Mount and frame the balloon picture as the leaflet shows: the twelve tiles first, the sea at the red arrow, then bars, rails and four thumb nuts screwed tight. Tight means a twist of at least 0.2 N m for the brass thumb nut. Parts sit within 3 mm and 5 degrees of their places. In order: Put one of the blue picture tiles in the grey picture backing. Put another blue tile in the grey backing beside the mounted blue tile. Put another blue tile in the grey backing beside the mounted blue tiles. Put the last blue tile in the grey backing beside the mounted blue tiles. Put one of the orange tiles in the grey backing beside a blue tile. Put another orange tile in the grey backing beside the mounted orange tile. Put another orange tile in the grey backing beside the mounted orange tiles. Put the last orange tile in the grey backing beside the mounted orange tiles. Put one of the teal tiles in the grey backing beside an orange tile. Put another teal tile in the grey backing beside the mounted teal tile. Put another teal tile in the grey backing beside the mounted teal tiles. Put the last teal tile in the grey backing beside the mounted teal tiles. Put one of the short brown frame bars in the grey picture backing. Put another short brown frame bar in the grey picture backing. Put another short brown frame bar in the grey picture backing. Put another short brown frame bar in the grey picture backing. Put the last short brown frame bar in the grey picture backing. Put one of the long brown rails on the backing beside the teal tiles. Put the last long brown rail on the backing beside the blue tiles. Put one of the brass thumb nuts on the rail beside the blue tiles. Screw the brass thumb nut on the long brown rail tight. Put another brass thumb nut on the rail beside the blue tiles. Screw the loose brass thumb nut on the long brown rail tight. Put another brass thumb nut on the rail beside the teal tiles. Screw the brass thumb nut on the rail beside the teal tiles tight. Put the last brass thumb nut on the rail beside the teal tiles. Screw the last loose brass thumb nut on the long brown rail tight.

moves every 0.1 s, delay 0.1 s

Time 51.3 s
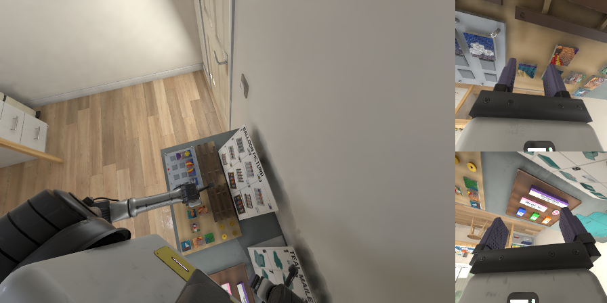C569 R531683188483598487579506439094e490635129 L461729266500600500533500406050e390650243

L514511472500499500500
L507515487
L502512497
hold
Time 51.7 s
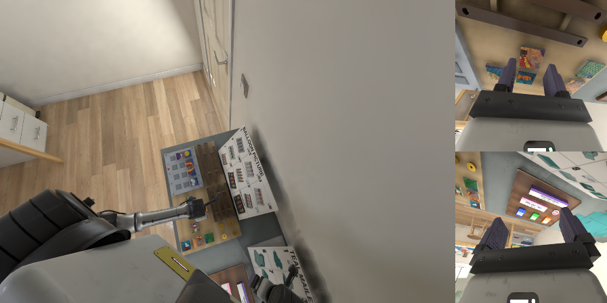C569 R531683188483598487579506439094e490635129 L466734256500600500534500406050e395652238

L500501500
hold
hold
L500506500
L500515501500499500500
